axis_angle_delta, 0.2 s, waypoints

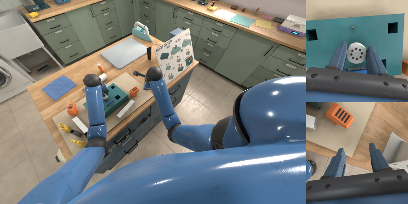R 589 -169 1036, 49 5 -87, 78 -46 42, 52. L 643 127 995, 34 6 -94, 20 -98 1, 43. Base. Camera 95 -25 1640, 49 -19 -85, -36 -93 0

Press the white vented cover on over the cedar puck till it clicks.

right position: 0.0 0.0 0.0; rotation: 0.75 0.48 0.45 0.6
left position: -0.1 0.1 -1.2; rotation: 0.07 -0.42 0.90 0.1; gripper: 3.3
base: 0.0 0.0 0.0
